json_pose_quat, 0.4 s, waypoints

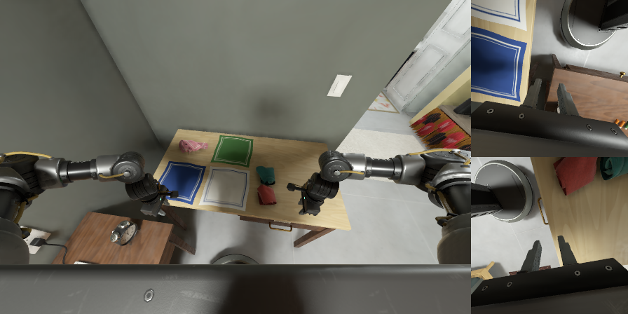R 372 -288 953, 0 1 -100, 99 -17 0, 33. L 369 311 952, 0 0 -100, -99 17 0, 33. Base. Head 0 52. Camera 125 1 1631, 61 0 -79, 0 -100 0
{"right": {"position": [0.372, -0.288, 0.953], "rotation": [0.003, -0.764, -0.645, -0.002], "gripper": 0.033}, "left": {"position": [0.369, 0.311, 0.952], "rotation": [0.000, -0.645, 0.764, -0.001], "gripper": 0.033}, "base": [0.000, 0.000, 0.000], "head": [0.000, 0.909]}

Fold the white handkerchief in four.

{"right": {"position": [0.371, -0.290, 0.953]}, "left": {"position": [0.370, 0.309, 0.952], "rotation": [0.000, -0.642, 0.766, -0.001]}, "base": [-0.001, 0.000, 0.025]}
